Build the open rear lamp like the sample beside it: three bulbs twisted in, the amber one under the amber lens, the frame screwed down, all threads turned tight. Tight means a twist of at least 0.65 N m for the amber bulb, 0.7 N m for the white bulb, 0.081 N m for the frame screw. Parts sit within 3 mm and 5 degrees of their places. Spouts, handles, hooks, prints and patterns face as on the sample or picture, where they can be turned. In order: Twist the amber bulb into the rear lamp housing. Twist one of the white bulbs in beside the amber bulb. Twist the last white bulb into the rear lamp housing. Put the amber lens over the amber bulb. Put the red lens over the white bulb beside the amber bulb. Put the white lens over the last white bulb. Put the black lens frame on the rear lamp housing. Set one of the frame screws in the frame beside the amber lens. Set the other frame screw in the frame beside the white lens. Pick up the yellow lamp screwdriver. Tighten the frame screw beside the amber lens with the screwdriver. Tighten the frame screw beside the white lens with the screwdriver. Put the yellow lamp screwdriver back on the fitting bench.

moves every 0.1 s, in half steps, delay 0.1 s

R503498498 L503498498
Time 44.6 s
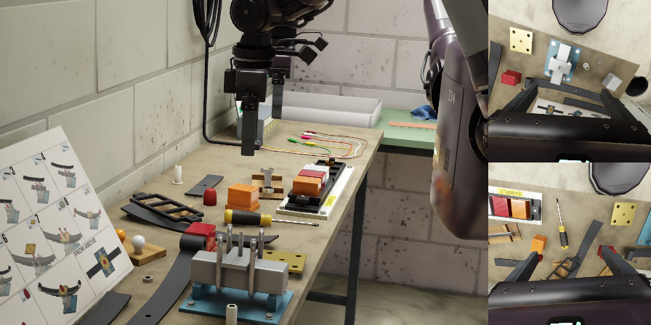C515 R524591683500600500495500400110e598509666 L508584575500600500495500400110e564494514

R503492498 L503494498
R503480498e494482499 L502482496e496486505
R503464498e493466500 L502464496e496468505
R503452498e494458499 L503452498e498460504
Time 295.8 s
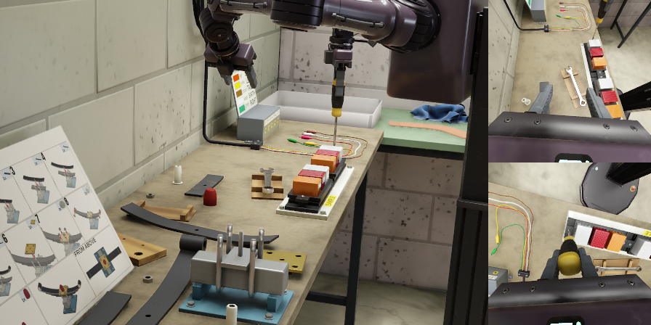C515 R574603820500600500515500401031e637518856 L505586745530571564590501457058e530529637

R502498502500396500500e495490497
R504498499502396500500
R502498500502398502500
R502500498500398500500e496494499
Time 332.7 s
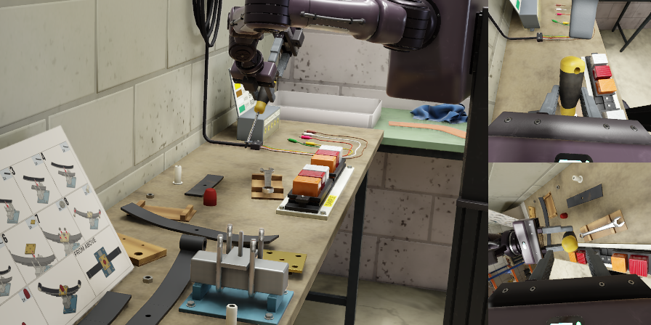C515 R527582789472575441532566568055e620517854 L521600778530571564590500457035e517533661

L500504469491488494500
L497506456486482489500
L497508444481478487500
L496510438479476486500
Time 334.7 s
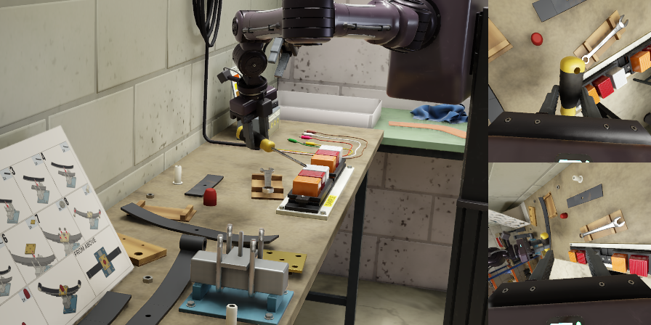C515 R527582789472575441532566568055e620517854 L516617716513595528569471566035e535535630

L497524444484468499500
L497524445484466499500
L499530451484466499500e505500497
L500538457484466499500
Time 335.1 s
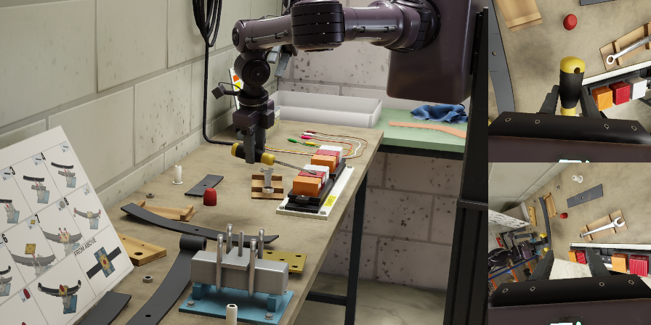C515 R527582789472575441532566568055e620517854 L515624704508598519549480585035e539537626

L498546468486466501500
L499554474486466501500
L499556476486466503500
L500554478487468505500
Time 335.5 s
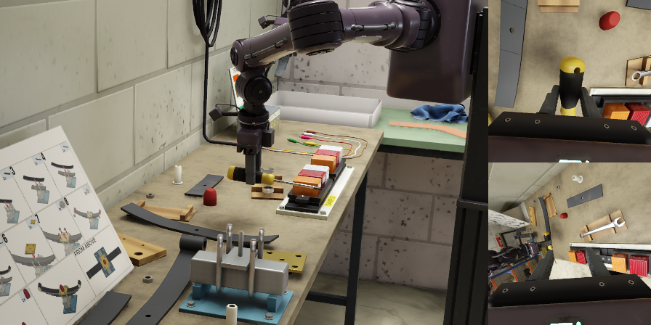C515 R527582789472575441532566568055e620517854 L514635697505599509525490596035e538539627

L502548477487470505500
L502540481491474504500
L502528487495482503500
L501516494496488501500
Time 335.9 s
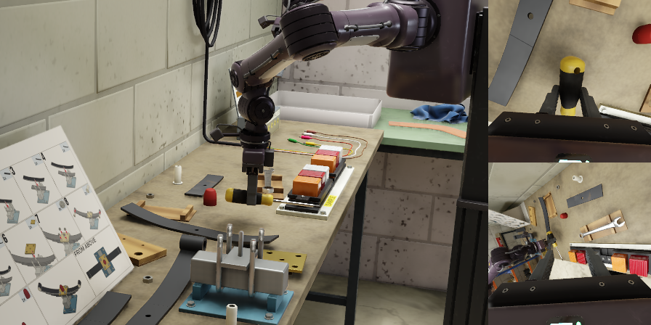C515 R527582789472575441532566568055e620517854 L514646692500600501504499600035e535541629

L502504498
hold
L502498500
hold
L504500499
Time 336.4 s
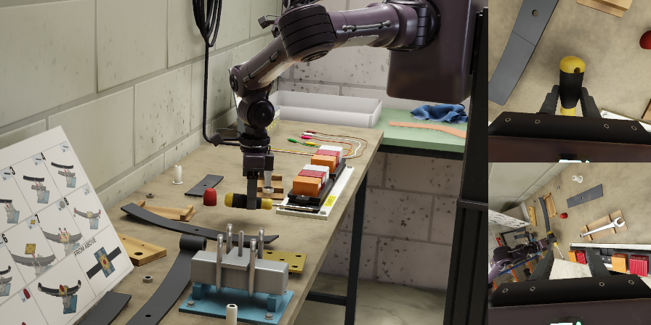C515 R527582789472575441532566568055e620517854 L513647692500600500500500600035e535542630

L504508499
L502516500
L502528502e485504517
L502534502e483502518
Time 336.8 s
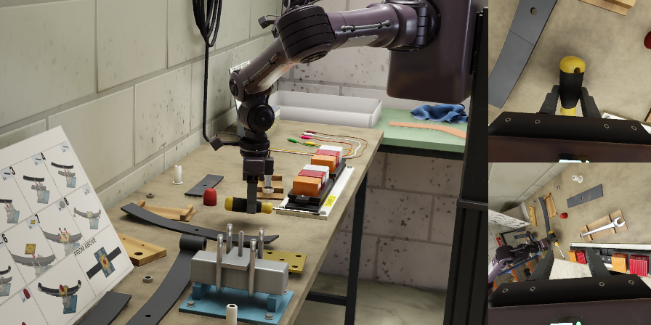C515 R527582789471575441532566568055e620517854 L514650692500600500500500600035e534542631

L502528500e489508514
Re498494498 L502518500e494508509
L502510500e494506509
L502506500e493500507
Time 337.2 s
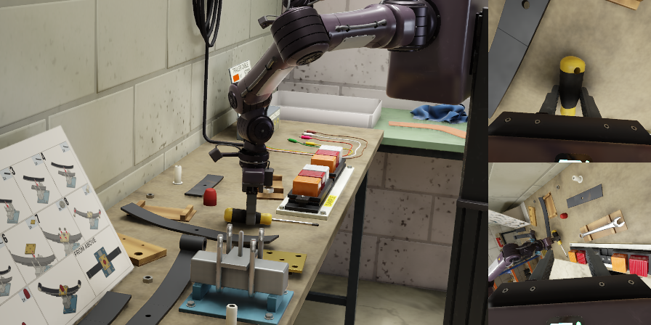C515 R527582789471575441532566568055e620517853 L514656692500600500500500600035e532544633

L504504499
hold
hold
L504502499500500500510
L504498499500500500508
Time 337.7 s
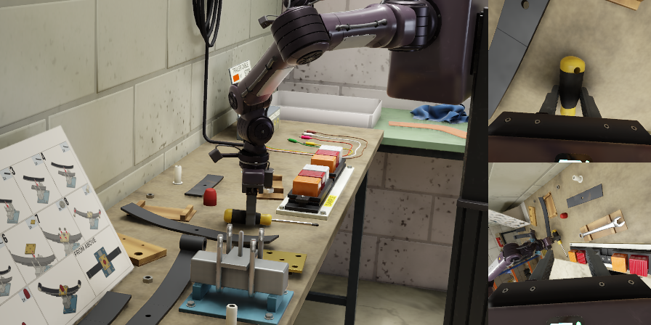C515 R527582789471575441532566568055e620517853 L513656692500600500500500600035e532544633

hold
R504498499
hold
hold
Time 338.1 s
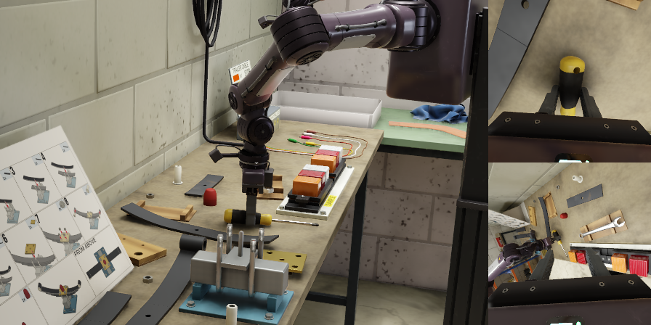C515 R527582789472575441532566568055e620517853 L513656692500600500500500600037e532544633

hold
hold
L502490500
L502478502
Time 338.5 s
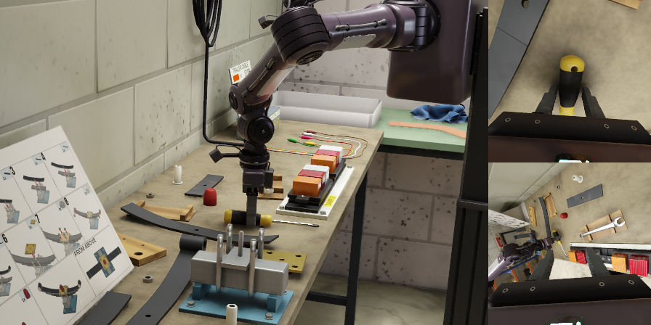C515 R527582789471575441532566568055e620517853 L514656691500600500500500600043e532544633

L502460502
L502442500
L502428500
L502422500
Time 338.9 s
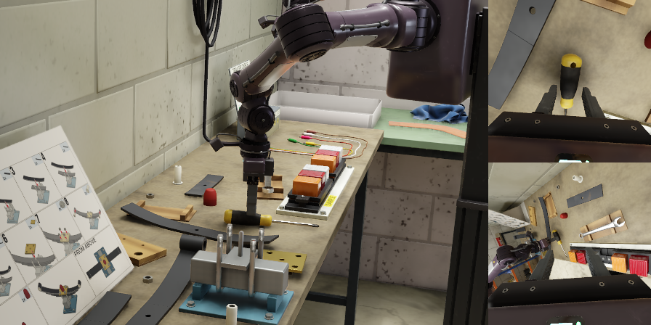C515 R527582789472575441532566568055e620517853 L514648692500600500500500600043e534542630

L502426500
L502438502
L502456502
L502472500
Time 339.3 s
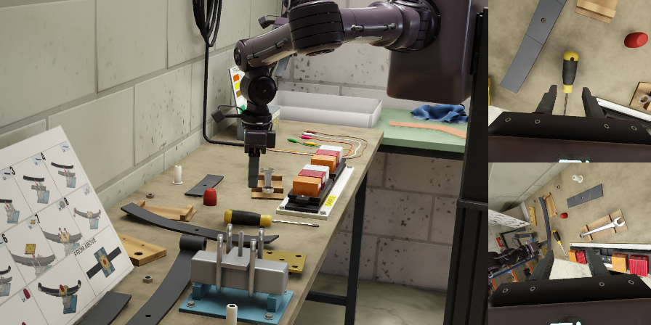C515 R527582789472575441532566568055e620517853 L514632692500600500500500600043e538539626

L502486500
hold
hold
hold
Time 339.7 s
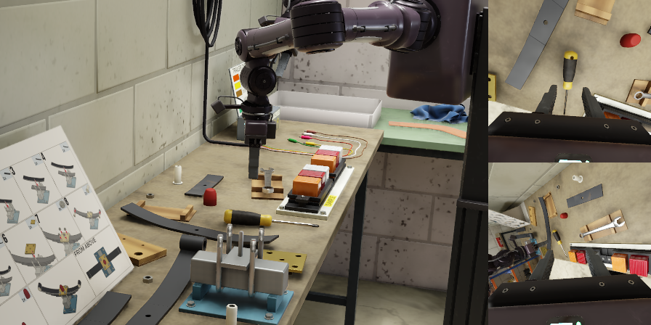C515 R527582789472575441532566568055e620517853 L514629692500600500500500600043e539538626

hold
hold
L504500501
hold
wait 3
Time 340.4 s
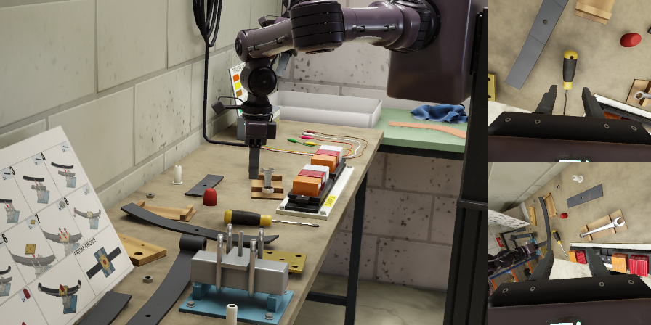C515 R527582789472575441532566568055e620517853 L514629692500600500500500600043e539538626

hold
hold
hold
hold
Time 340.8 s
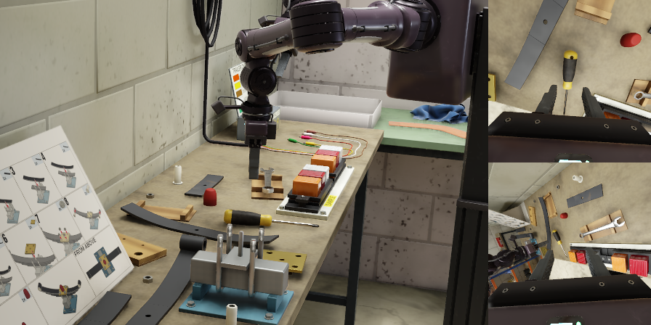C515 R527582789472575441532566568055e620517853 L514629692500600500500500600043e539538626

hold
hold
hold
hold
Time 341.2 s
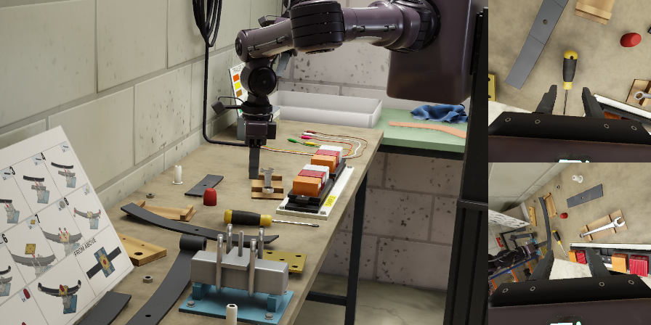C515 R527582789472575441532566568055e620517853 L514629692500600500500500600043e539538626

done
